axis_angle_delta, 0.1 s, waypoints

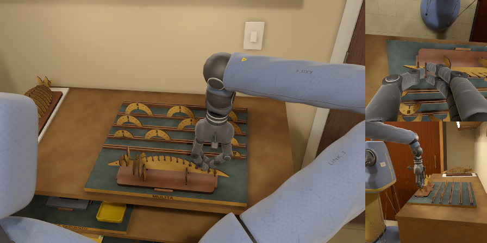R 588 -253 108, -2 10 -99, 0 99 10, 0, tips 0 -12 176, 15 10 178, -15 10 178. Base. Camera -147 -307 905, 75 14 -65, 14 -99 -4

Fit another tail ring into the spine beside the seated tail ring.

position: 0.0 0.0 -0.1; rotation: 0.89 -0.45 0.00 0.4; thumb: 0.0 -0.1 0.0; index: 0.0 0.1 0.0; middle: 0.0 0.1 0.0
base: 0.0 0.0 0.0
